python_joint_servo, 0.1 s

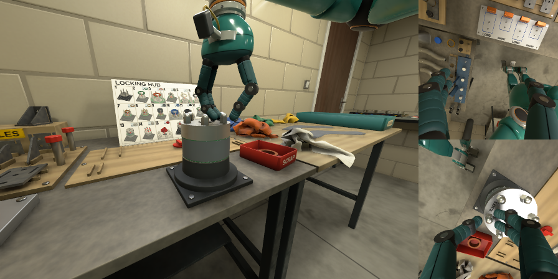R joints 94 89 -56 130 107 -94 43, 365 -257 1000, 0 0 -100, 93 38 0, 20, tips 0 -19 145, 12 18 146, -12 18 146. L joints 27 135 19 85 -44 113 -72, 339 403 1262, 0 0 -100, 0 -100 0, 126, tips 0 75 145, 12 -74 147, -12 -74 147. Torso joints 435. Base. Head -40 15. Camera 175 -60 1020, 74 -62 -26, -64 -77 0
right.servo_j([1.648, 1.561, -0.979, 2.277, 1.873, -1.635, 0.755])
right.gripper.move(0.020)
right.move_thumb(0.000, -0.019, 0.145)
right.move_index(0.012, 0.018, 0.146)
right.move_middle(-0.012, 0.018, 0.146)
left.servo_j([0.471, 2.356, 0.327, 1.486, -0.769, 1.975, -1.258])
left.gripper.move(0.126)
left.move_thumb(0.000, 0.075, 0.145)
left.move_index(0.012, -0.074, 0.147)
left.move_middle(-0.012, -0.074, 0.147)
torso.move(0.435)
base.move(0.000, 0.000, 0.000)
head.move(-0.698, 0.262)

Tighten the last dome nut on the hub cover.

right.servo_j([1.609, 1.552, -0.932, 2.272, 1.868, -1.653, 0.259])
right.move_thumb(0.000, -0.020, 0.145)
right.move_middle(-0.012, 0.018, 0.147)
left.servo_j([0.471, 2.357, 0.327, 1.485, -0.769, 1.975, -1.258])
